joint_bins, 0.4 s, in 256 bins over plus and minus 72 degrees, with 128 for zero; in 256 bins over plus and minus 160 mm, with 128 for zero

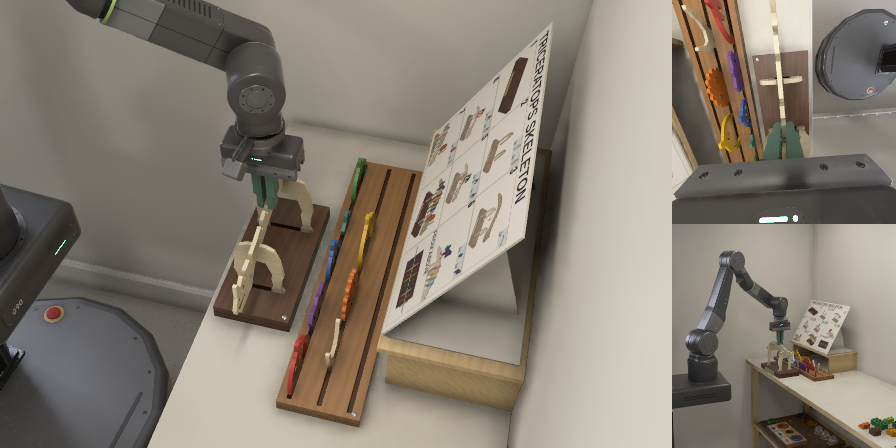R joints -25 34 88 -1 58 112, 525 143 170, 1 -1 -100, -100 -7 -1, 5. Torso joints 419. Camera 880 -601 1072, -20 62 -76, 95 32 0

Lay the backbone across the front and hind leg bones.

127 129 128 126 128 130 0 128
